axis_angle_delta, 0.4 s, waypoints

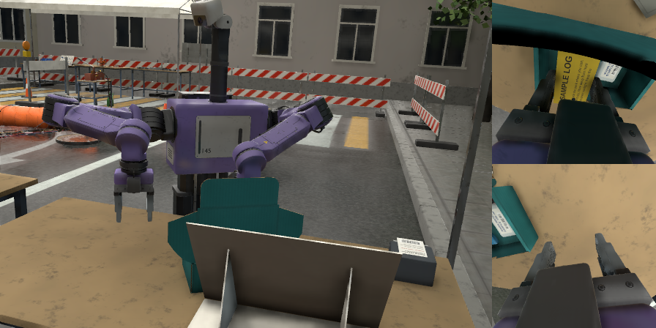R 450 -343 957, 0 0 -100, -15 -99 0, 67. L 508 -53 906, 0 0 -100, -9 -100 0, 57. Base. Camera 1536 -476 1388, -90 36 -25, 36 93 6

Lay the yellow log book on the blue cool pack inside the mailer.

right position: 0.0 0.0 0.0; rotation: 0.82 0.55 -0.16 0.1
left position: 0.0 0.0 -4.0; rotation: -0.36 0.57 -0.74 0.2; gripper: 5.2
base: 0.0 0.0 0.0
